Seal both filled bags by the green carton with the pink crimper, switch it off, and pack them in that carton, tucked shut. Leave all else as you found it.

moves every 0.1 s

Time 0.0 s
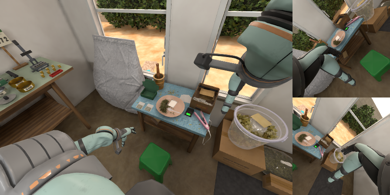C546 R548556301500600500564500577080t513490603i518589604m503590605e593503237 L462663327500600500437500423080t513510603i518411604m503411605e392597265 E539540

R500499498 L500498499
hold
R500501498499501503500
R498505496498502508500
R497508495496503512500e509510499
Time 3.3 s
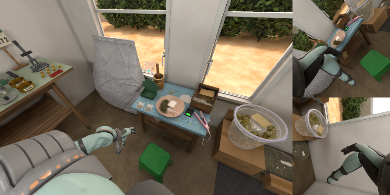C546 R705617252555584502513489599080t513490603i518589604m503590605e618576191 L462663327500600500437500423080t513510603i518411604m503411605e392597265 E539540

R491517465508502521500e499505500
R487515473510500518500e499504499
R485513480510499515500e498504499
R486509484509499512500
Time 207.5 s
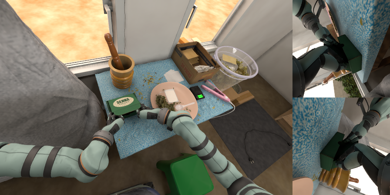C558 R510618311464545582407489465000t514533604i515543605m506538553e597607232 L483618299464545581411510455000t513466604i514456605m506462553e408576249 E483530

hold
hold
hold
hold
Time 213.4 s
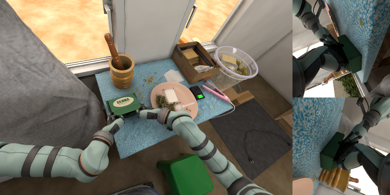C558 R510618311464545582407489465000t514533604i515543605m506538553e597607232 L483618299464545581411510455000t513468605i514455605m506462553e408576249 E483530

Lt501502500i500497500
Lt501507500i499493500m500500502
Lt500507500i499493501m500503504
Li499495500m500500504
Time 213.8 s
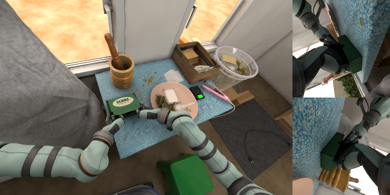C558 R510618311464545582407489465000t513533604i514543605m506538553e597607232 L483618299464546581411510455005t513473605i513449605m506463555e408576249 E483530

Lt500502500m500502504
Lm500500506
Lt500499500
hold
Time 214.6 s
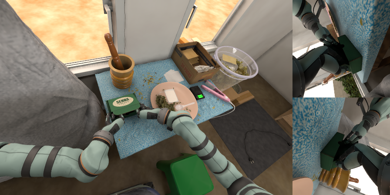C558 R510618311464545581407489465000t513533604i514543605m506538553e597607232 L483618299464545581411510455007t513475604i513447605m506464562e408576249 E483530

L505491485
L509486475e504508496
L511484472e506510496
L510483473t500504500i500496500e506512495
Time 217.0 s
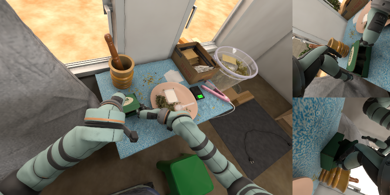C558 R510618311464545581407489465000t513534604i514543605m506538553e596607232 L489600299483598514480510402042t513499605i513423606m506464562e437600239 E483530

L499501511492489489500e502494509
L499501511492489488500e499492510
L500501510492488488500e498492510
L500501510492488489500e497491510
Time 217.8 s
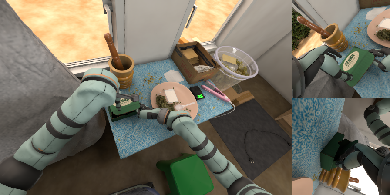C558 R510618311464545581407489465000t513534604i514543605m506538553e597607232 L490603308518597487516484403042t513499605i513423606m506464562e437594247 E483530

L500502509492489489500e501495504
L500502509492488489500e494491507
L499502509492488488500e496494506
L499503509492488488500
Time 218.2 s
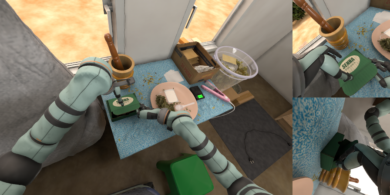C558 R510618311464545581407489465000t513534604i514543605m506538553e597607232 L490605313538590479529467410042t513499605i513423606m506464562e437591249 E483530

L499505509492489488500
L499507509492489489500t500501500
Rt502509497i501490496 L499514507493491491500t500498500i500503500m500500499e497499500
L500520504495493493500i500501500m499500500e492499499
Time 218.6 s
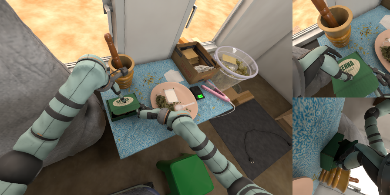C558 R510618311464545581407489465000t513534604i514543605m506538553e597607232 L491609316554581476535453419042t513499605i513424606m506464562e437591249 E483530

L499521501497496496500i500502500
L499517498t500501500i500499500m500500501
L500508498t500499500i500501500
Lt500497500i500503500m500500499
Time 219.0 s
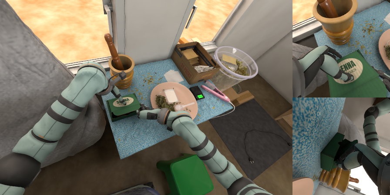C558 R510618311464545581407489465000t514533604i514543605m506538553e597607232 L491616317558578476536449422043t514500604i513425605m505464562e436593248 E483530

Li500503500m500500498
Lm500500497
hold
Rt501507498i501495498
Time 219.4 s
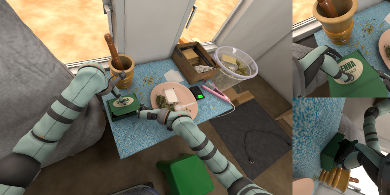C558 R510618311464545581407489465000t514533604i514543605m506538553e597607232 L491616317558578476536449422043t514500604i513426605m505464559e436593248 E483530

Rt500501500i500499500
Rt500499500i500501500
Rt500499500i500501500
Rt500498500i500502500
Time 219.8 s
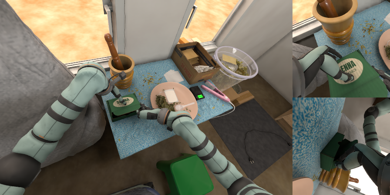C558 R510618311464545582407489465000t514531605i514543605m506538553e597607232 L491616317558578476536449422043t514500604i513426605m505464559e436593248 E483530

Rt500498500i499504500
Rt500493499i498514500m500499502
Rt500494500i498516500m500499507
Rt499496500i499511499
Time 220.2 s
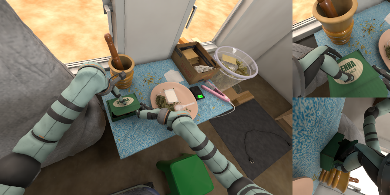C558 R510618311464545582407489465008t513525604i513555606m506536556e597607232 L491616317558578476536449422043t514500604i513426605m505464559e436593248 E483530

Rt499499500i500502499m500500506
Rm499502507
Ri500497500m499502507
Rm499501507
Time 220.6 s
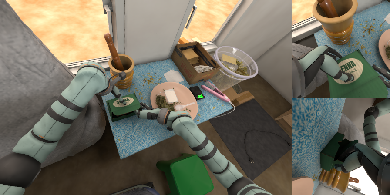C558 R510618311464545582407489465008t513525604i513554605m505537564e597607232 L491616317558578476536449422043t514500604i513426605m505464559e436593248 E483530

Rm500501505
R501496495
R506490485m500501501e504500488
R511484476m500501500e509498480 Lt499494500i500502500m500500499
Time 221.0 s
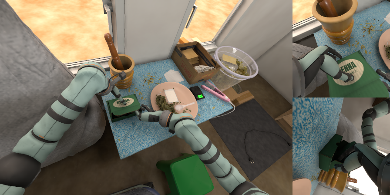C558 R512615307464545582407489465008t513525604i513554605m505537567e598607229 L491616317558578476536449422042t514500604i513427605m505464559e436592248 E483530

R513483473m500500498e512495479
R513484473m501500498e513493479 Li500502500
R513484474m500499497e513492479 Li499500500
R511486478 L500499498502500501500t499497500i500502500
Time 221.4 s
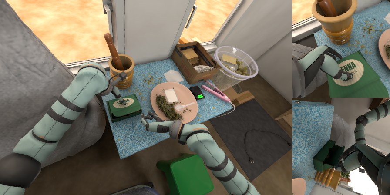C558 R518609296464545581407489465008t513525604i513553605m505537565e604604218 L491617317557578476536449422037t514496604i513428605m505464558e436593248 E483530

R505492489 L501499497505500503500m500500501
R496494496500499499500t500503500i500496500m500500498 L501500497508500504500i500501500
R482487495498498497500t500504500 L501501497510500504500t499502500i500496500m500500504
R475483495497496494500t500502500i500499500 L501501496510500504500i500495500
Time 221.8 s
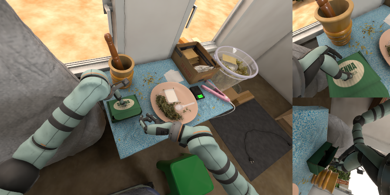C558 R514604292464548580407491463003t513527604i513550605m505537562e602605219 L491618316553584486539462416037t513496604i513427605m505464561e435595245 E483530

R479490499495494490500t500503499i500497499m500500499e482508539 L500501496509500504500t499503500
R484498503494493488500t500499500i500499500m500499500e488502545 L501501497507500504500
R487502505493493488500t500501500i500498500 L501500498504500502500
R488503506493493487500t500501500i500498500m500500499 L500499499
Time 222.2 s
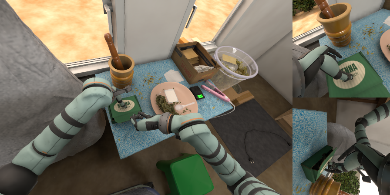C558 R507605294466562571411503454001t513528604i513549605m505536562e597606237 L491618315549587493540471413041t513498604i513425605m505464562e434597242 E483530

R488503506493493487500t500502500m500500498
R488503505493492487500t500499500i500501500m500500501
R488503505493492487500t500500501m500500501 Lt499499501
R490501504494494489500
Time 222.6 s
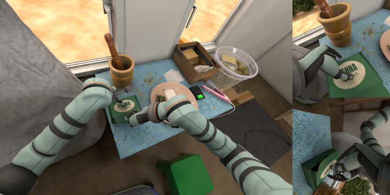C558 R502607296472575560419515444001t513528604i513549605m505536562e593600257 L491618315549587493540471413041t513498605i513425605m505464562e434597242 E483530

R495499502
R498498499499499499500i500501500 Lt499498500
Lt498498500
hold
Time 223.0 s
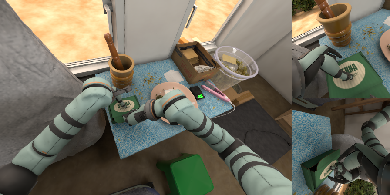C558 R502607296473576559420516442001t513529605i513549605m505537562e591598262 L491618315549587493540471413040t513497605i513425605m505464562e434597242 E483530

hold
Lt499498499
hold
hold
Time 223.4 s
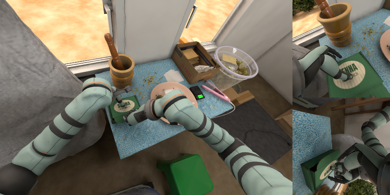C558 R502607296473576559420516442001t513529605i513549605m505537562e591598262 L491618315549587493540471413039t512496604i513425605m505464562e434597242 E483530

hold
hold
Lt499500500
hold
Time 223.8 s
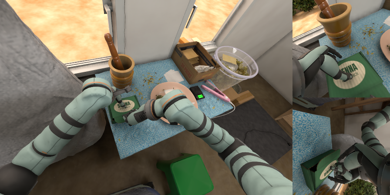C558 R502607296473576559420516442001t513529605i513549605m505537562e591598262 L491618315549587493540471413039t512496604i513425605m505464562e434597242 E483530

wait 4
Lt500500501
hold
hold
R500499500
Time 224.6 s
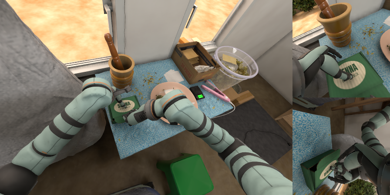C558 R502607296473576559420516442001t513529605i513549605m505537562e591598262 L491618315549587493540471413039t512496605i513425605m505464562e434597242 E483530

Lt500501500
hold
Lt500501499
hold
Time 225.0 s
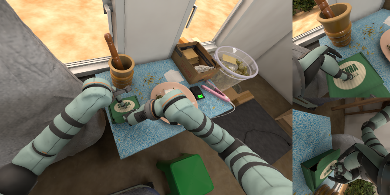C558 R502607296473577559420516442001t513529605i513549605m505537562e591598262 L491618315549587493540471413040t513497605i513425605m505464562e434597242 E483530

Lt500500499
hold
hold
Lt500500501
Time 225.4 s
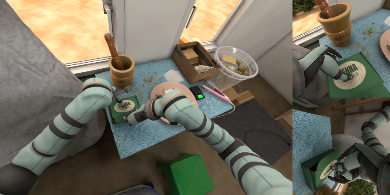C558 R502607296473576559420516442001t513529605i513549605m505537562e591598262 L491618315549587493540471413040t513497604i513425605m505464562e434597242 E483530

hold
hold
hold
hold
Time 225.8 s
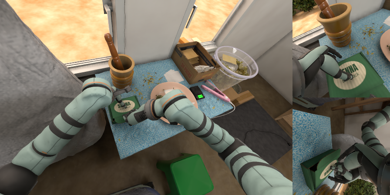C558 R502607296473576559420516442001t513529605i513549605m505537562e591598262 L491618315549587493540471413040t513497605i513425605m505464562e434597242 E483530

hold
hold
Lt500499499
hold
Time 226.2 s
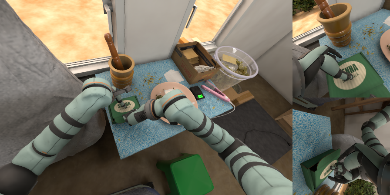C558 R502607296473576559420516442001t513529605i513549605m505537562e591598262 L491618315549587493540471413040t513497605i513425605m505464562e434597242 E483530

hold
hold
hold
hold
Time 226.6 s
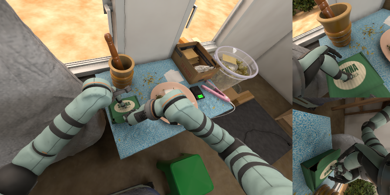C558 R502607296473576559420516442001t513529605i513549605m505537562e591598262 L491618315549587493540471413039t513496604i513425605m505464562e434597242 E483530

hold
hold
Lt500500501
hold
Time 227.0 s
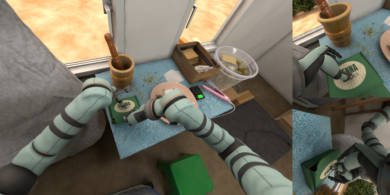C558 R502607296473576559420516442001t513529605i513549605m505537562e591598262 L491618315549587493540471413039t513496604i513425605m505464562e434597242 E483530

hold
Lt499500500
hold
hold
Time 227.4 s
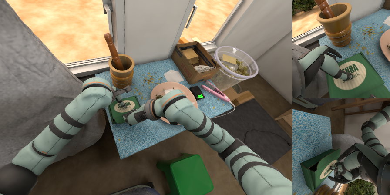C558 R502607296473576559420516442001t513529605i513549605m505537562e591598262 L491618315549587493540471413040t513497605i513425605m505464562e434597242 E483530

hold
hold
hold
Lt499501500
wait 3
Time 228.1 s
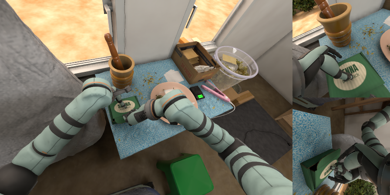C558 R502607296473576559420516442001t513529605i513549605m505537562e591598262 L491618315549587493540471413040t513497605i513425605m505464562e434597242 E483530

hold
Lt499500499
hold
hold
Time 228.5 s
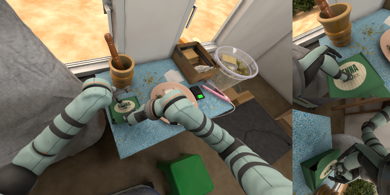C558 R502607296473576559420516442001t513529605i513549605m505537562e591598262 L491618315549587493540471413040t512497604i513425605m505464562e434597242 E483530

Lt500499500
hold
hold
hold
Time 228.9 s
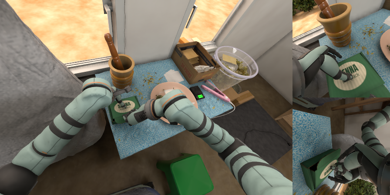C558 R502607296473576559420516442001t513529605i513549605m505537562e591598262 L491618315549587493540471413040t512497604i513425605m505464562e434597242 E483530

hold
Lt501500501
R500501497
R500512493500502500500e498510485
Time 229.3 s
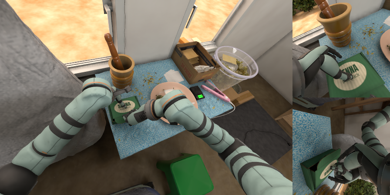C558 R502608296473576559420516442001t513529605i513549605m505537562e591598261 L491618315549587493540471413040t513497604i513425605m505464562e434597242 E483530

R501521489500504500500e498515476
R502524487500504500500e500514473
R501523489500503500500e500512476
R500517494
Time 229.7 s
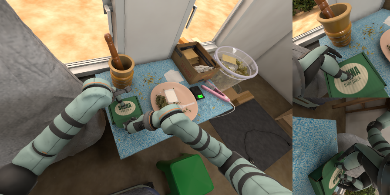C558 R502619292476577560417516446001t513529605i514549605m505537562e591605250 L491618315549587493540471413040t513497605i513425605m505464562e434597242 E483530

R500512498 L500498499500501500500
R499507503 L501498497499502499500t499500500
R498505505i499502501 L502499495498503499500
R498504504 L503500494498504499500
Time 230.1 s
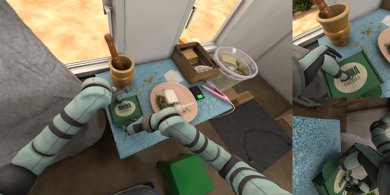C558 R502622292476576560417516447002t510528605i513550605m505537562e591606249 L492618315550586491537469412040t513497605i513425605m505464562e434597243 E483530

R500502499501500499500 L502500495499504499500
R504494488504499498500i500499500 L501499497
R507489480508497496500t501505500i501496500 Li500501500
R505491484512494495500t500506500i501494500
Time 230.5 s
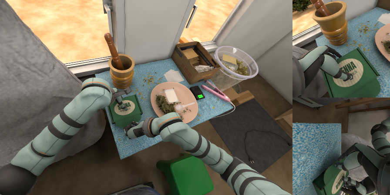C559 R504621288478573564419522446000t513530605i513549606m505537562e593605246 L493618313550586488534468411041t512497605i513424605m505464562e434597242 E483530

R502495492514493494500t500506500i501494500 L500497499499500500500
R501497495515493493500t500503499i500497499e498502497
R500497496515494492500t500505498i500495498m500500499e497502497 L499498500499500500500
R500497496515494493500t500505498i500495498m500500498e499501499 L499498500498500499500t500502500
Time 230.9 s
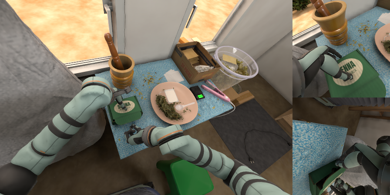C558 R504619286477560577428543446000t513534605i514543605m505537562e593606244 L493618313550586487534467412040t512497605i513425605m505464562e434597243 E483530

R501497497515493493500t501506499i501496499m500500497e501500499 Lt500499500i500504500m500500499
R501498497514493493500t500505499i500498499m500500498 Lm500500498
R500497497514493493500m501500500 Lt500499500i500499500m500499500
R500498497515493493500m500500501 Lm500500501
